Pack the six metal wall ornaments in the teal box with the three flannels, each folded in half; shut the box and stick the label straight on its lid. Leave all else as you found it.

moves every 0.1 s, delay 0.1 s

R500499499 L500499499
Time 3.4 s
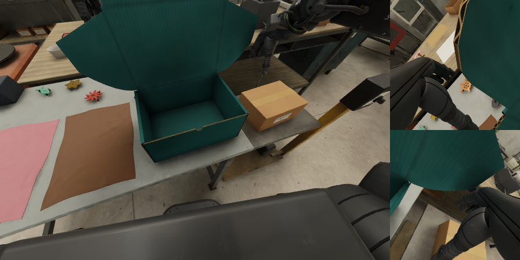C556 R549554352500600500485500599081t513490603i518589604m503590605r489590602l476588586e611519281 L438526352500600500515500401081t513510603i518411604m503410605r489410602l476412586e404495263 E491556

E509498
E533493
E567486
L499500498 E601479
E626473
E636471
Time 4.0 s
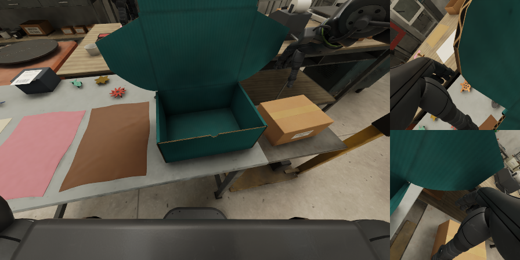C554 R573554338500600500506500600081t513490603i518589604m503590605r489590602l476588586e619519256 L464527361500600500494500400081t513510603i518411604m503410605r489410602l476412586e413496282 E503553

E629473
E607478
E572485
hold
hold
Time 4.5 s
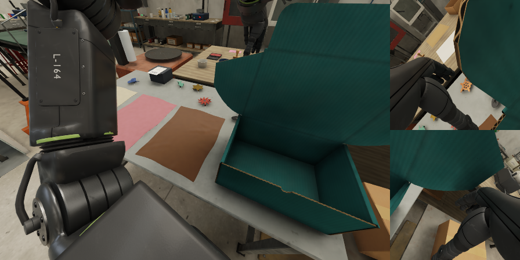C546 R623557271500600500564500577081t513490603i518589604m503590605r489590602l476588586e610522178 L549530355500600500436500423081t513510603i518411604m503410605r489410602l476412586e460499322 E540545

hold
hold
hold
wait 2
E488492
E462476
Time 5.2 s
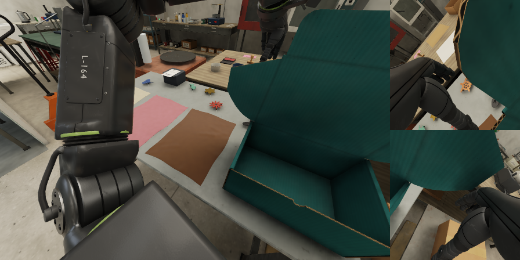C546 R624557268500600500566500575081t513490603i518589604m503590605r489590602l476588586e609522174 L552530353500600500434500425081t513510603i518411604m503410605r489410602l476412586e462499323 E542545

E427455
E398437
E384428
E390432
E416448
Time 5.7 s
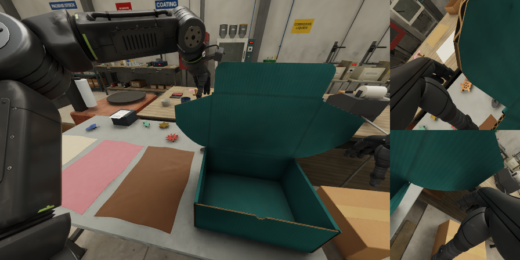C531 R598563311500600500531500595081t513490603i518589604m503590605r489590602l476588586e621528220 L498536361500600500469500405081t513510603i518411604m503410605r489410602l476412586e428505298 E518530

hold
hold
hold
hold
hold
